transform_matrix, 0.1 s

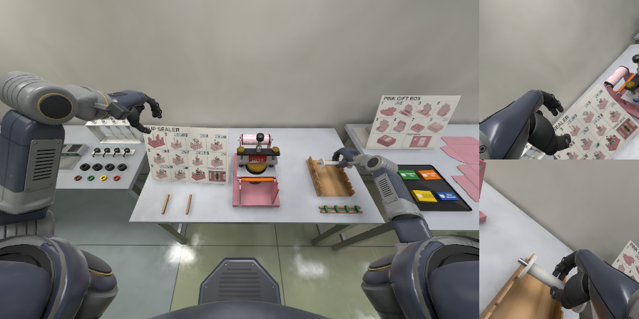R 588 -486 870, 21 -1 -98, 98 -1 21, 17, tips 15 30 124, 24 62 125, 7 62 125, -10 42 56, -22 41 51. L 501 270 1192, 25 -7 -97, -93 26 -26, 44, tips 15 -17 124, 24 -76 125, 6 -76 125, -10 -40 66, -21 -40 59. Base. Head 0 52. Camera 109 -1 1509, 61 0 -79, 0 -100 0
right matrix: 0.011 0.978 0.210 0.588 1.000 -0.009 -0.010 -0.486 -0.008 0.210 -0.978 0.870; gripper: 0.017; thumb: 0.015 0.030 0.124; index: 0.024 0.062 0.125; middle: 0.007 0.062 0.125; ring: -0.010 0.042 0.056; little: -0.022 0.041 0.051
left matrix: -0.264 -0.932 0.247 0.501 -0.965 0.255 -0.067 0.270 -0.001 -0.256 -0.967 1.192; gripper: 0.044; thumb: 0.015 -0.017 0.124; index: 0.024 -0.076 0.125; middle: 0.006 -0.076 0.125; ring: -0.010 -0.040 0.066; little: -0.021 -0.040 0.059
base: 0.000 0.000 0.000
head: 0.000 0.908

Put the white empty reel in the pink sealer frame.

right matrix: 0.009 0.983 0.181 0.572 1.000 -0.008 -0.009 -0.442 -0.007 0.181 -0.983 0.894; gripper: 0.002; thumb: 0.018 0.051 0.117; index: 0.022 0.051 0.122; middle: 0.006 0.052 0.121; ring: -0.011 0.043 0.056; little: -0.021 0.041 0.051
left matrix: -0.264 -0.933 0.246 0.502 -0.964 0.255 -0.068 0.270 0.000 -0.255 -0.967 1.191; index: 0.023 -0.076 0.125; little: -0.021 -0.040 0.060
head: -0.003 0.906
